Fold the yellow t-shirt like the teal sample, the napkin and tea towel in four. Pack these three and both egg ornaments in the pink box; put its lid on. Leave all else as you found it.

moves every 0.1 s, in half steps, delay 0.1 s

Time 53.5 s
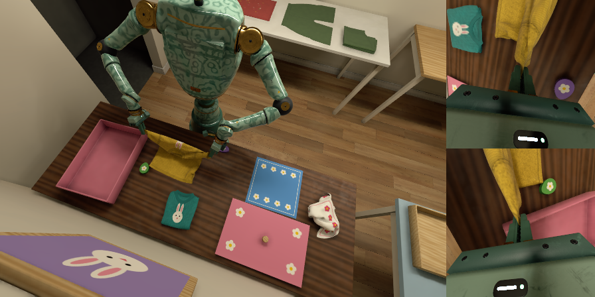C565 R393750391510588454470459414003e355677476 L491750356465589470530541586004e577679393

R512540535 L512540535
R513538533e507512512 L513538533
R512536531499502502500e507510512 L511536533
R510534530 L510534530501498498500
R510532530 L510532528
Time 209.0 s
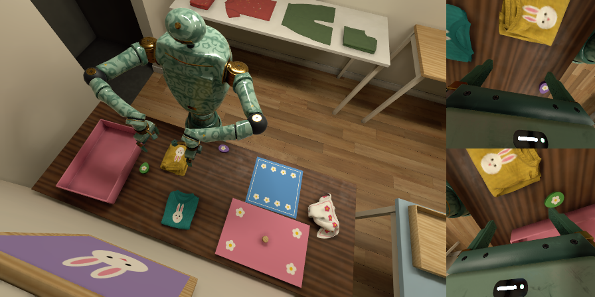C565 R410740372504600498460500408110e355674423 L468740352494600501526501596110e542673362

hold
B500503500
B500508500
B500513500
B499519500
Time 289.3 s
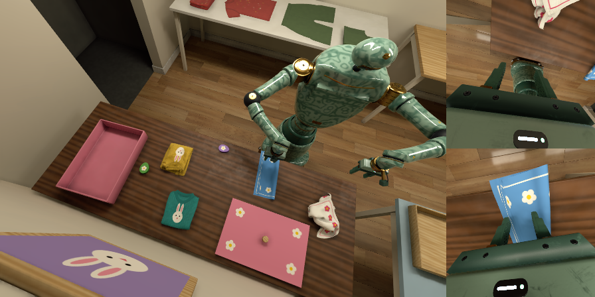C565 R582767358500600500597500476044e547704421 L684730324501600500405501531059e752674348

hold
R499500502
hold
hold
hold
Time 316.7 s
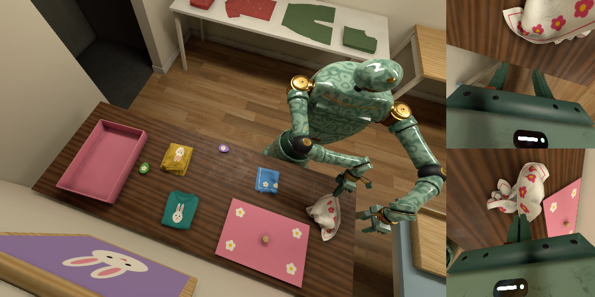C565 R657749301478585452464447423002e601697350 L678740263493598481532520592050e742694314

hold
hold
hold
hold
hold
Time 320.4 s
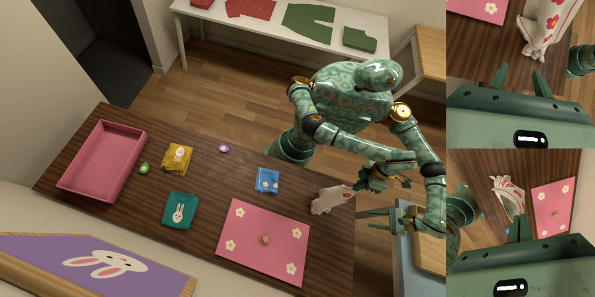C565 R644690297494598481467480408002e597661354 L684736271443580520533500594050e755701320

hold
hold
hold
hold
hold
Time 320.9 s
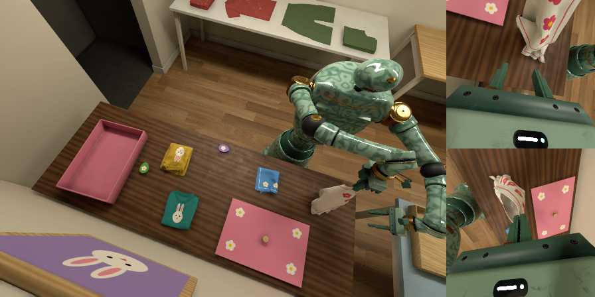C565 R644690297494598481467480408002e597661354 L684736271443580520533500594050e755701320

hold
hold
hold
hold
hold
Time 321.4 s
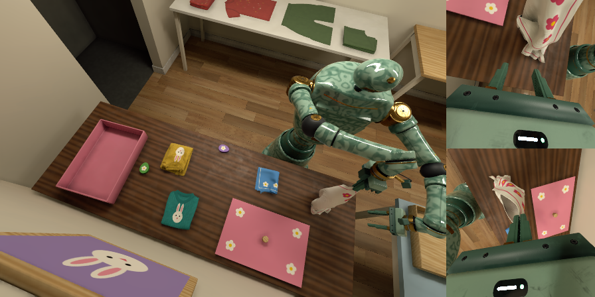C565 R644690297494598481467480408002e597661354 L684736271443580520533500594050e755701320

hold
hold
hold
hold
hold
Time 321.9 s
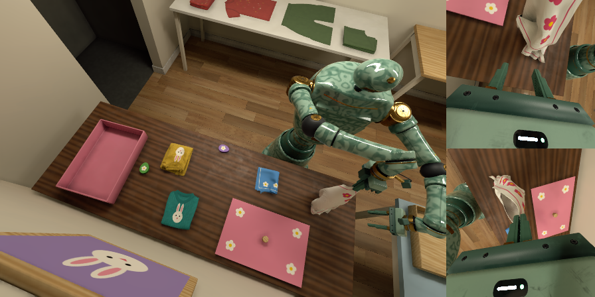C565 R644690297494598481467480408002e597661354 L684736271443580520533500594050e755701320

L504508514497488495500
L507518525496476493497
L510520530494470492500
L508518530494470492500
L505518531495470490500
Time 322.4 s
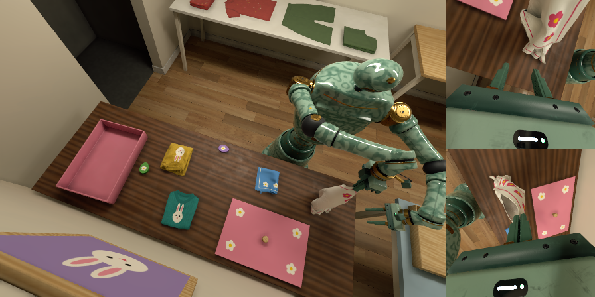C565 R644690297494598481467480408002e597661354 L686739274444583509519502598047e762702325

L503520530495470490500
L503518530495470490500
L503516530495470490500
L501516530495470490500
L500516527494470492500
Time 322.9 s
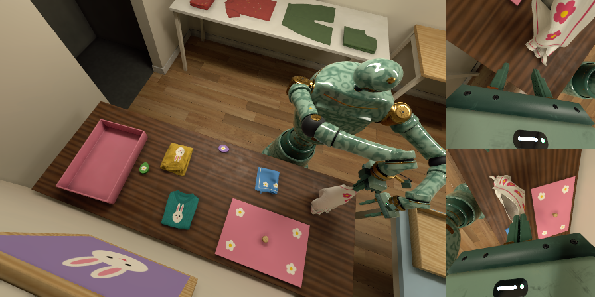C565 R644690297494598481467480408002e597661354 L687744282452587489491507599047e771701331

L500516527494470492500
L498514527494470492500
L498512529496470493500
L496512528497470495497
L493512529498468499497
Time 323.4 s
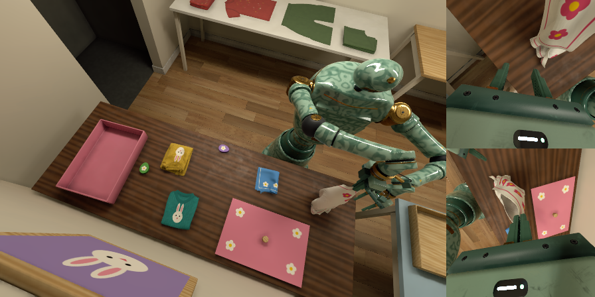C565 R644690297494598481467480408002e597661354 L687748288463589474467513593047e773701333

L488512532498468501500e492504493
L485512535499468504500
L481510534499468504500
L481512536499468504500
L479512535499468504500
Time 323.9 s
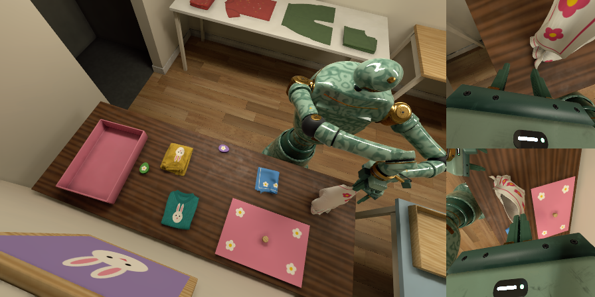C565 R644690297494598481467480408002e597661354 L683752297472588462439515578044e770703331

L477510535499468504500
L477510535499468504500
L475510532499466504500
L476510530499466504500
L477506527497468503500
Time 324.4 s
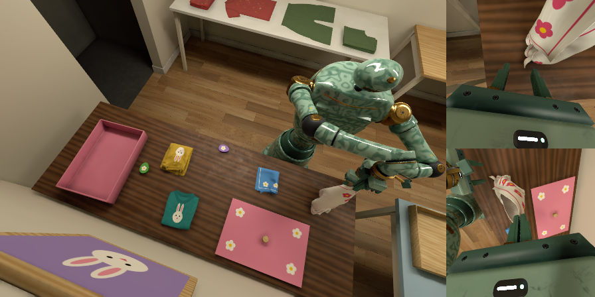C565 R644690297494598481467480408002e597661354 L677755306482587453418513556044e760709325

L479506521497468503500
L481506515497470503500
L482504511494472505500
L481502507485478508500
L482502503476484509500
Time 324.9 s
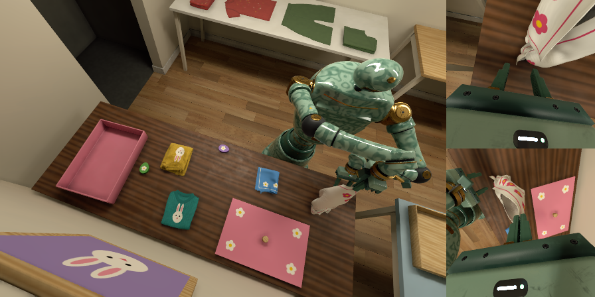C565 R644690297494598481467480408002e597661354 L672757311493584447405511530044e745713320

L483500501472488510500
L483498501470488510500e465524500
L483498501470490510500e465530504
L485498502470490510500e472548517
L487498502472490510500e480566531
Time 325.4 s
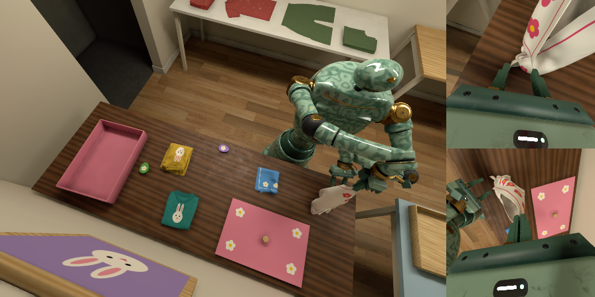C565 R644690297494598481467480408002e597661354 L667757312493568427402508516044e736720320

L487496500472488510500e483572541
L489494501470488510500e486568546
L491494501472490510500e490558545
L495496503482494505500e495536530
hold
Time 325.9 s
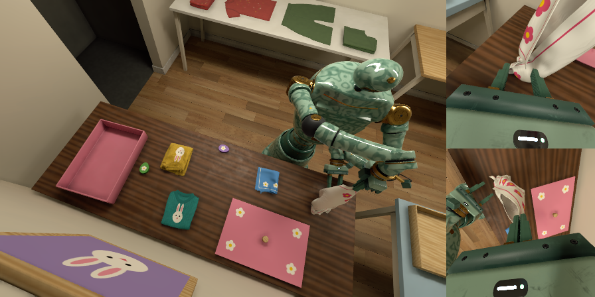C565 R644690297494598481467480408002e597661354 L664756312496547412400501504044e732737330

hold
hold
hold
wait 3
L500502494
L498506485499500502497e503484484
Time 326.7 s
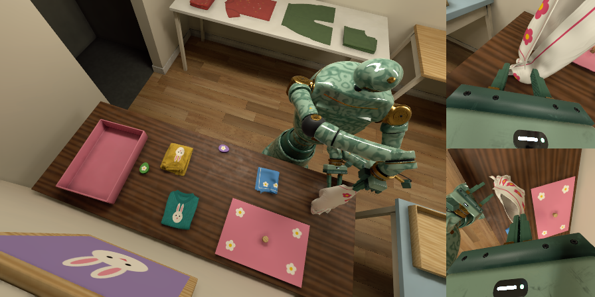C565 R644690297494598481467480408002e597661354 L664756312497544410400501504044e731738332

L500508479e505482485
L500510481e506482487
L500508481e504484489
L500508481e504486489
L500508481e505488491
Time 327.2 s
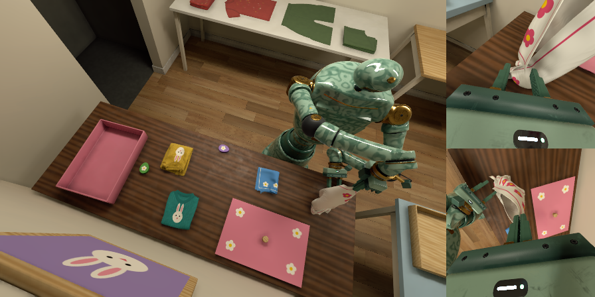C565 R644690297494598481467480408002e597661354 L664758307497544410400500504041e732734328

L501508482e504488493
L501504490
hold
hold
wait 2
L500498500500500500488
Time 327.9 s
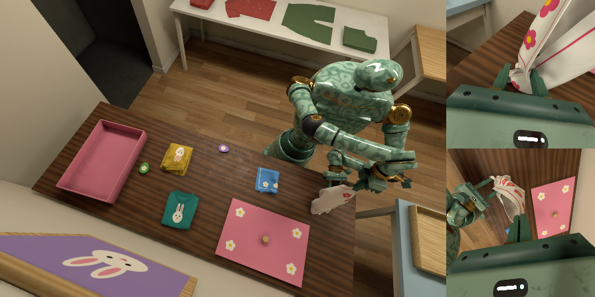C565 R644690297494598481467480408002e597661354 L664760303497544410400500504041e733732326

hold
hold
hold
L499500502500500500490
hold
hold
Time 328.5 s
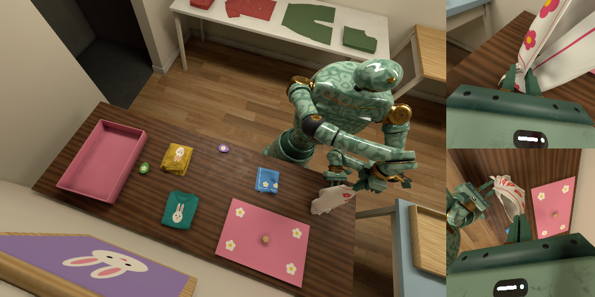C565 R644690297494598481467480408002e597661354 L663760303497544410400500504019e733732326

hold
L502498501500500500490
hold
hold
L499500502
L499500502498500499491
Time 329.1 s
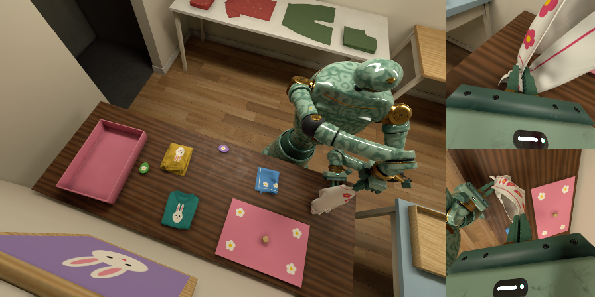C565 R644690297494598481467480408002e597661354 L664760303497544410400500504009e733732326

hold
L500498500500500500500
hold
hold
hold
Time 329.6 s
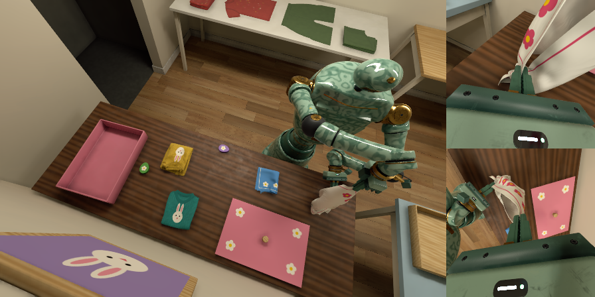C565 R644690297494598481467480408002e597661354 L664760303497543410400500504002e733732327

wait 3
L506492495507508496500e515484492
L509482490515514492500e532466485
L512476487519518493500e537450480
L512476487519518491500e539442476
L512476487519518491500
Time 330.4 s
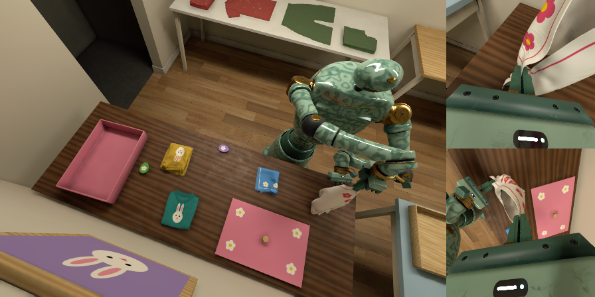C565 R644690297494598481467480408002e597661354 L666756301490553416401504514002e738726324

L512474487517518491500
L515472486517518491500
L517474486517520491500
R499498502502500501500 L517474486514522488500
L517472484511524485500
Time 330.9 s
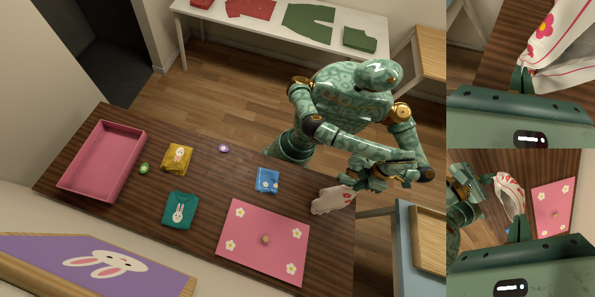C565 R644690297494598481467480408002e597661354 L669750297482567428406509532002e749711320

R499498502502500501500 L517472484510524482500
L520472483510524480500
R499500502502500499500 L520472483510524480500
L520472483510524480500
R498500501 L522470482510526482500
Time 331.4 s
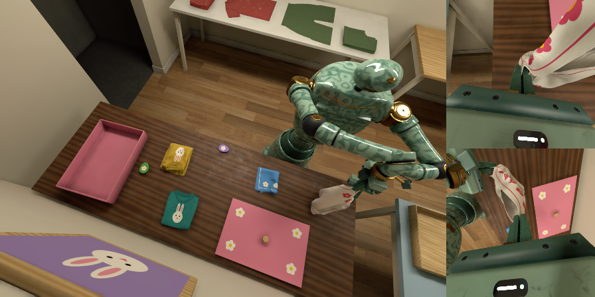C565 R643690297494598483467482407002e598661354 L674742292480576439418521553002e757700321

L522470482510526482500
R498498501502500499500 L524470482510524480500
R498498501 L524470482510524480500
R496498501 L522468484510526480500
R498498501502500501500 L522466484510524482500e506468502
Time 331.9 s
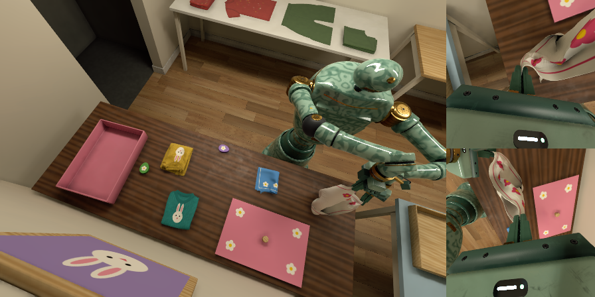C565 R643690297495599484467483407002e598661354 L681735287481585451437528572002e762692323

R498500501 L524464484510524482500
R498500501502500499500 L526464485510524482500
L523462486510526482500
R496498501 L521460487509528484500
R495498503502500501500 L520460489509528486500
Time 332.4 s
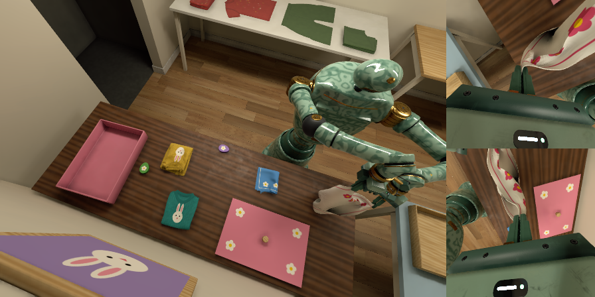C565 R642690297495599486467485407002e598661354 L687725283486592463460529587002e764685324

L522458488508528488500
R498500501502500499500 L521454487508528488500
R496500501 L521452487510530488500
R493498502502500499500 L520450489510530488500
R495498503 L522450490507530490500
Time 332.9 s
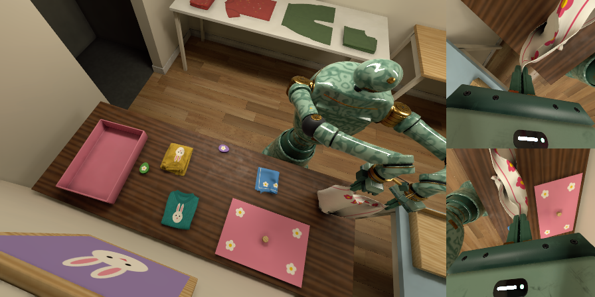C565 R641690297496599487467487407002e598661354 L692715280488596473485525596002e763679324

R495498503502500499500 L522448490507528490500
R495500503 L520446489508528488500
R493500502502500501500 L520444489510530488500
R493500502502500501500e500500500 L519444491510530488500e482460499
R495498503502500499500e498504499 L521442492507528490500
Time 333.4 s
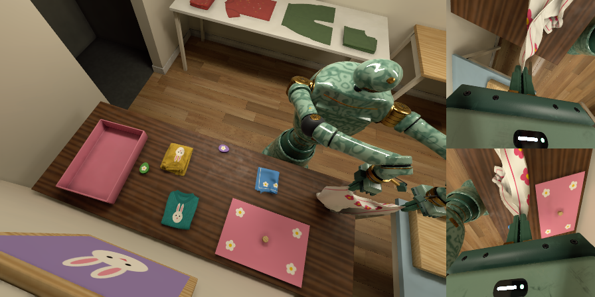C565 R640690297496599489467489406002e597661354 L697701277492598484515517598002e759672322

R495498503 L521444492507526490500
L514464496504516493500
L504486499501506496500
hold
hold
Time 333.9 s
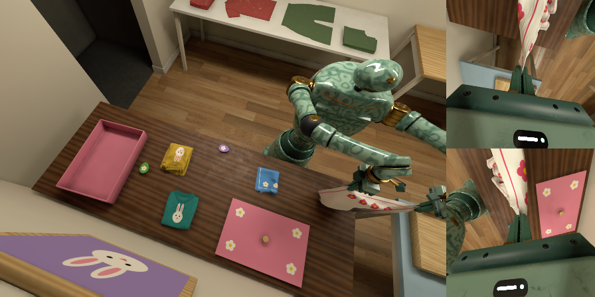C565 R639690297497599490467490406002e596661354 L701690275497600491533510594002e755664322

hold
hold
hold
hold
hold
hold
